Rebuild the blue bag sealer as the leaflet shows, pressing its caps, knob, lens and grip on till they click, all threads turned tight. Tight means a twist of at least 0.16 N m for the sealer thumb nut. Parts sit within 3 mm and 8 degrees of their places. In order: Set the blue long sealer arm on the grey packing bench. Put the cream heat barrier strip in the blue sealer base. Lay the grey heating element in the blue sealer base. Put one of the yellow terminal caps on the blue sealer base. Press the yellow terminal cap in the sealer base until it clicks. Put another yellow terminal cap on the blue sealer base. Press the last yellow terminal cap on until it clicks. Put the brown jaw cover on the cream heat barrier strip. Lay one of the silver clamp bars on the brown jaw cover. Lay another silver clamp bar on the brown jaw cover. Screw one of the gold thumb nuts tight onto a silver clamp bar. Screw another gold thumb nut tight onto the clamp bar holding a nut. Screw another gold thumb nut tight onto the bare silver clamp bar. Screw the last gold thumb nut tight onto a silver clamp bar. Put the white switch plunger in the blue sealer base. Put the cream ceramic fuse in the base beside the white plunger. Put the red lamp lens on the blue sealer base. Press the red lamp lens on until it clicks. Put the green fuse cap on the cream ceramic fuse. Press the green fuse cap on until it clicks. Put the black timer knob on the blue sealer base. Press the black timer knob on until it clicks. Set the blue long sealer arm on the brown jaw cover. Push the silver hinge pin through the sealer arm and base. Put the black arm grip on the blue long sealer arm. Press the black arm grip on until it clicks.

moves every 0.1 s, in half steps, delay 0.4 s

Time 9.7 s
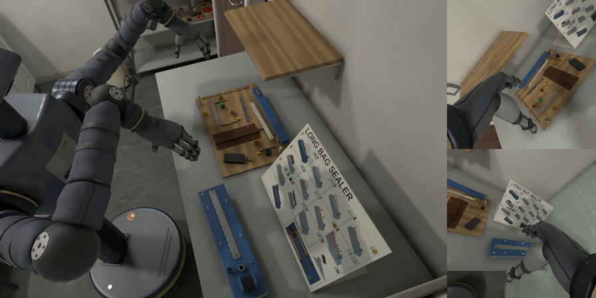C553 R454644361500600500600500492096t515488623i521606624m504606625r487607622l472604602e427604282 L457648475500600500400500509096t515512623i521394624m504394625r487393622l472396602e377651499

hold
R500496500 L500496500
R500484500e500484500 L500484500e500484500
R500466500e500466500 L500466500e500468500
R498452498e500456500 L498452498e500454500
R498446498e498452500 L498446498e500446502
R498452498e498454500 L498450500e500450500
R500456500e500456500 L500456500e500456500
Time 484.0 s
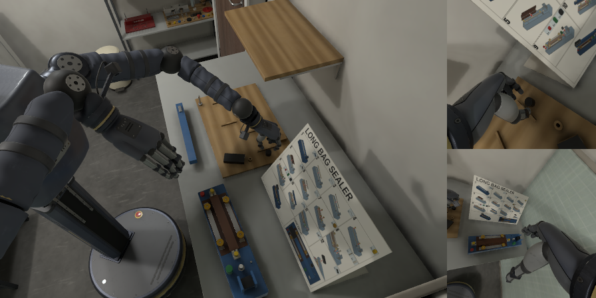C553 R451620337500600500595500470096t515488623i521606624m504606625r487607622l472604602e407580266 L527718412500600500401500517022t515479624i515427626m506457574r490460566l479461559e440641458

L500508500500500500500
hold
hold
Lt501495500i500505500
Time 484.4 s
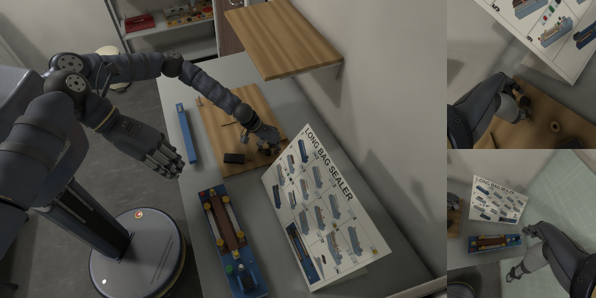C553 R451620337500600500595500470096t515488623i521606624m504606625r487607622l472604602e407580266 L527723412500600499402500518022t515479624i515427626m506457574r490460566l479461559e440644457

Lt501494500
Lt500495500i500506500
Lt500496500i500506500
Lt500496500i500506500
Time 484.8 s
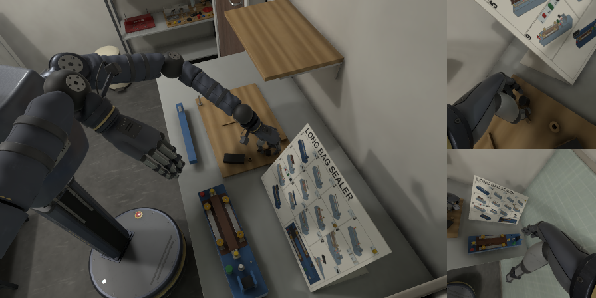C553 R451620337500600500595500470096t515488623i521606624m504606625r487607622l472604602e407580266 L527723412500600500402500517021t515478624i515428626m506457574r490460566l479461559e440644456

Lt500496500i500506500
Lt500498500i500504499
Lt500494498i501507497m500500498r500500498l500500499
Lt501489497i502511496m500500497r500500497l500500497
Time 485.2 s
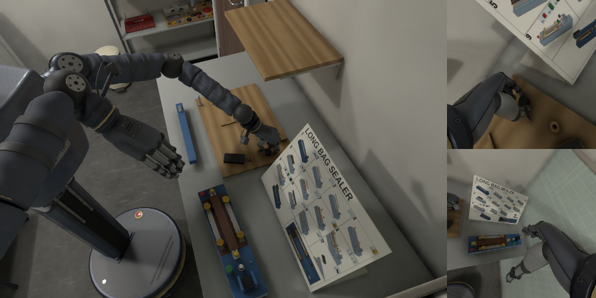C553 R451620337500600500595500470096t515488623i521606624m504606625r487607622l472604602e407580266 L527723412500600500402500517012t515472624i515435626m506457574r490460566l479461559e440644456

Lt501488497m500500497r500500497l501500497
Lt501488497m500500497r500500497
Lm500500497r500500497l501499498
Lm500500497r500500497l500500498
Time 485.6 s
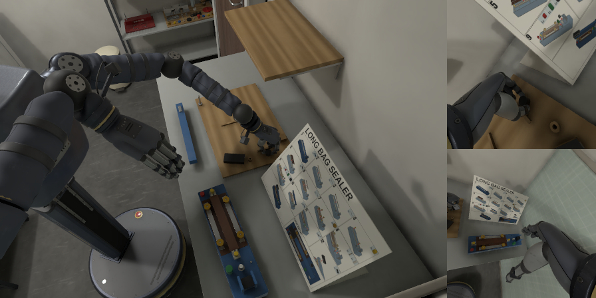C553 R451620337500600500595500470096t515488623i521606624m504606625r487607622l472604602e407580266 L527723412500600500402500517010t515472624i516437625m506456573r490460565l478461558e440644456

Li501510497m500500497r500500497l500500498
Lm500500497r500500497l500500498
L500498500
L498490500m500500497r500499498l500499498
L497478497
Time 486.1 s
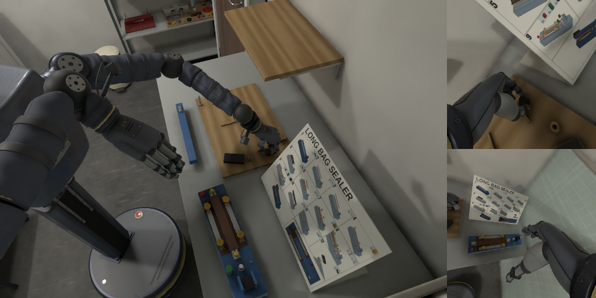C553 R451620337500600500595500470096t515488623i521606624m504606625r487607622l472604602e407580266 L527723412500600500402500517010t515472624i516437625m506456568r490460560l479460555e440644456

L488462489500502500500
L478452477500504502500m500499498r499499499l500499499
L466448456500508500500e499474516
L459450434500510500500
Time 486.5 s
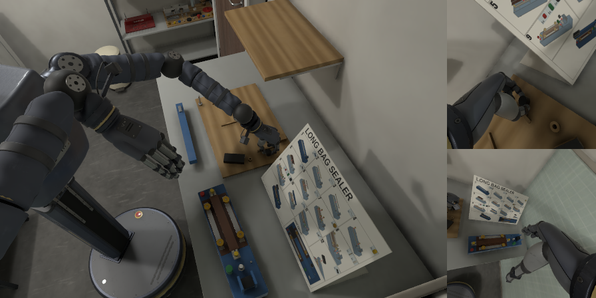C553 R451620337500600500595500470096t515488623i521606624m504606625r487607622l472604602e407580266 L527722412500600500402500517010t515472624i516437625m506456565r490459558l479459552e440643457

L457460423500512500500r500499499
L463468416500512502500
L468476409500514502500
L472478402500516500500
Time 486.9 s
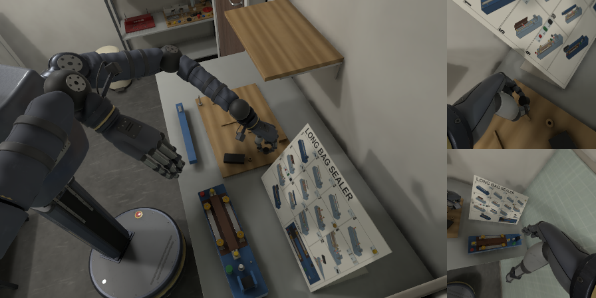C553 R451620337500600500595500470096t515488623i521606624m504606625r487607622l472604602e407580266 L521712405500600500402500521010t515472624i516437625m507455563r490458557l478458551e439638461

L475482396500516500500e531504451
L480482391500516502500
L483486390502516502500
L485488390502516500500
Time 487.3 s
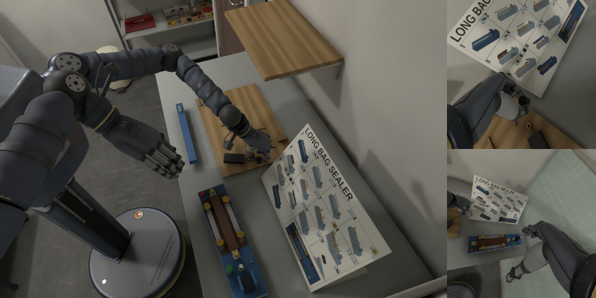C553 R451620337500600500595500470096t515488623i521606624m504606625r487607622l472604602e407580266 L514705387499600500405500531010t515472624i516437625m507455563r490458556l478458551e443639456

L487490391500514500500
L489490391500514500500e527502420
L489492389500516500500e524498415
L491492390500516500500e519500410
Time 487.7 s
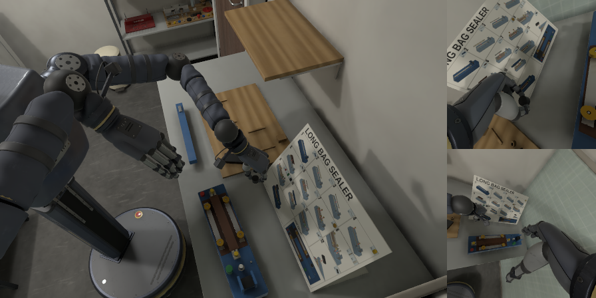C553 R451620337500600500595500470096t515488623i521606624m504606625r487607622l472604602e407580266 L509702364499600501409498542010t515472624i516437625m507455563r490458556l478458551e450641442

L491494390500514500500e512502406
L491498390500514500500e506502403
L491500392498512500500e503498402
L489502397498512500500
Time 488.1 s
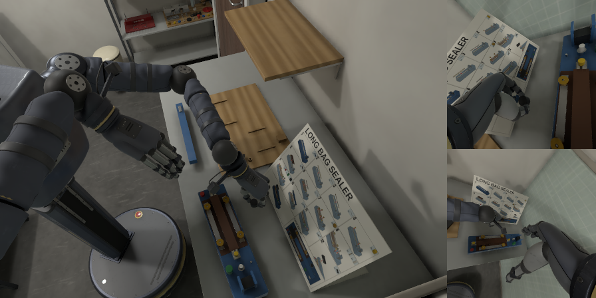C553 R451620337500600500595500470096t515488623i521606624m504606625r487607622l472604602e407580266 L507700340498600501414498552010t515472624i516437625m507455563r490458556l478458551e455641423

L488508412498510498500
L488514430498508498500
L491520455498506498500
L493522476
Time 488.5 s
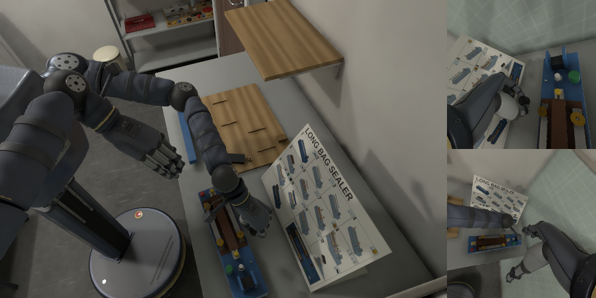C553 R451620337500600500595500470096t515488623i521606624m504606625r487607622l472604602e407580266 L505700317498600501420498560010t515472624i516437625m507455563r490458556l478458551e455641403

L496516491498500498500
hold
hold
hold
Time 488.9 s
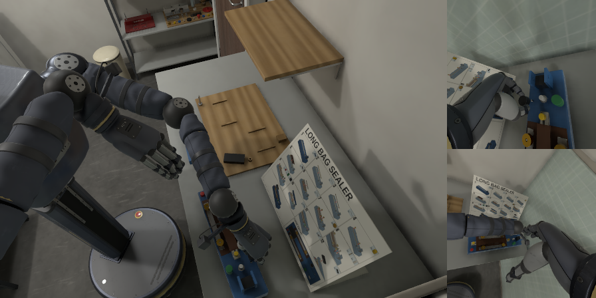C553 R451620337500600500595500470096t515488623i521606624m504606625r487607622l472604602e407580266 L503703303499600501423499564010t515472624i516437625m507455563r490458556l478458551e452643392

hold
Le496510501
Le488528499
L500500500e480540498
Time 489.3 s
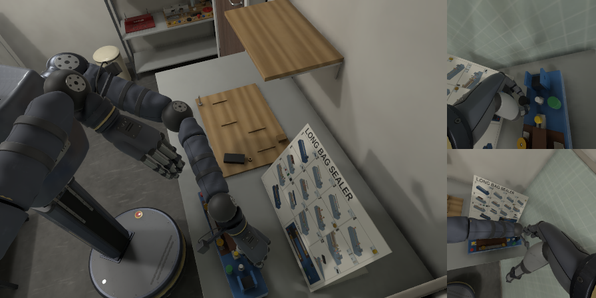C553 R451620337500600500595500470096t515488623i521606624m504606625r487607622l472604602e407580266 L503705303500600500423500564010t515472624i516437625m507455563r490458556l478458551e452644392

Le477542491
Le476542489
Le474542488
Le473540484
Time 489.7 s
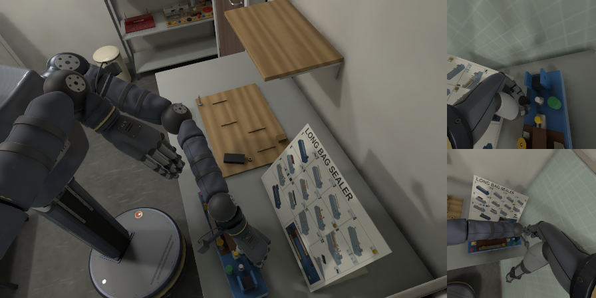C553 R451620337500600500595500470096t515488623i521606624m504606625r487607622l472604602e407580266 L503705303500600500423500564010t515472624i516437625m507455563r490458556l478458551e451646392

Le469536481
Le468534477
Le469530475
Le467528472
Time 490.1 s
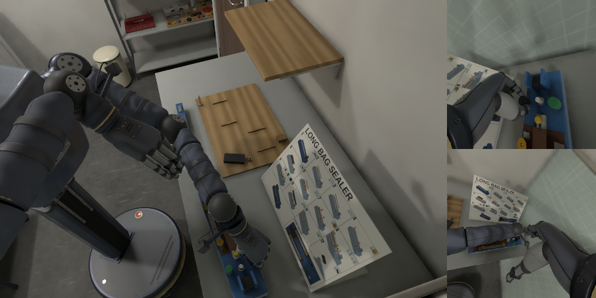C553 R451620337500600500595500470096t515488623i521606624m504606625r487607622l472604602e407580266 L503704303500600500423500564010t515472624i516437625m507455563r490458556l478458551e445657389

Le466524470
Le466520468
Lt501488496i501509498
hold
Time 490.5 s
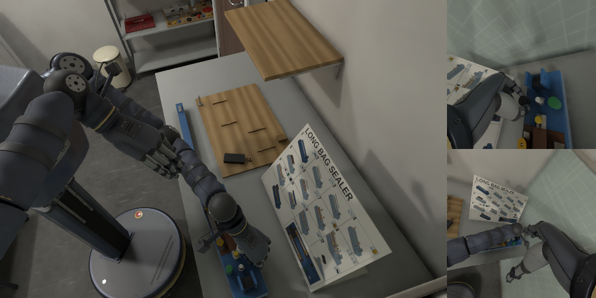C553 R451620337500600500595500470096t515488623i521606624m504606625r487607622l472604602e407580266 L503705303500600500423500564010t515472624i516437625m507455563r490458556l478458551e438664383

hold
hold
Lt500490498i502512497
hold
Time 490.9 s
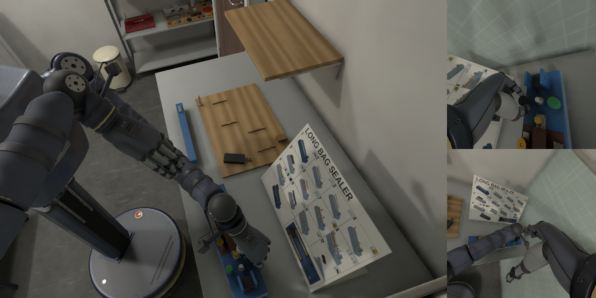C553 R451620337500600500595500470096t515488623i521606624m504606625r487607622l472604602e407580266 L503705303500600500423500564010t516470624i515436625m507455563r490458556l478458551e433666379

hold
hold
hold
L498502502
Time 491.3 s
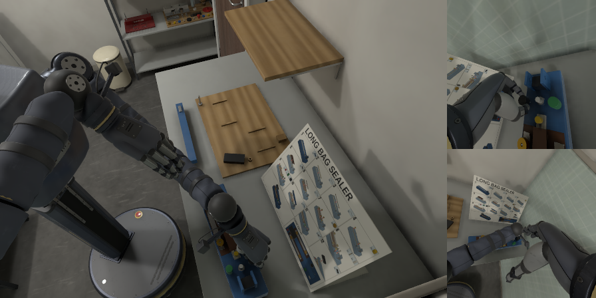C553 R451620337500600500595500470096t515488623i521606624m504606625r487607622l472604602e407580266 L503705303500600500423500564010t515471624i515437626m507455562r490458556l478458551e433666379

L494504501
L494506501e502502509
L498506500e508498510
L500508500e508498510
L500508500e507498508
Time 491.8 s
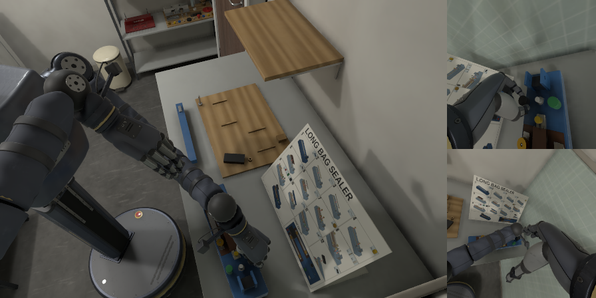C553 R451620337500600500595500470096t515488623i521606624m504606625r487607622l472604602e407580266 L502705303500600500423500564010t515471624i515437626m507455562r490458556l478458551e433667380

L500508502e507496508
L500508502e507496508
L500510500e507496508
L500512500e505498505
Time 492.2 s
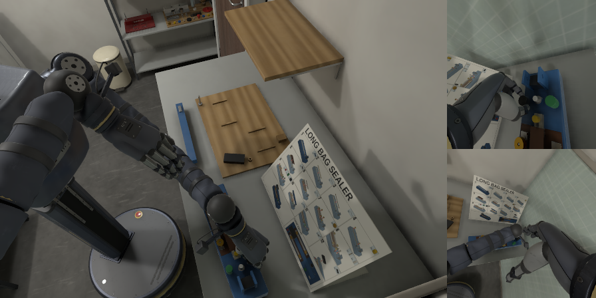C553 R451620337500600500595500470096t515488623i521606624m504606625r487607622l472604602e407580266 L502707303500600500423500564010t515471624i515437626m507455562r490458556l478458551e435667382

Le503498505
hold
hold
hold
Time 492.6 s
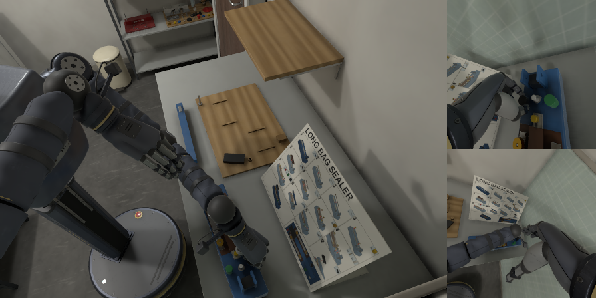C553 R451620337500600500595500470096t515488623i521606624m504606625r487607622l472604602e407580266 L502709303500600500423500564010t515471624i515437626m507455562r490458556l478458551e436666383

hold
L498498500t501492498i501508498
L498496500t500497499i500503499e507496506
L500492500t500501500i500499500e510492508
L500488500t500502500i500498500e510490508
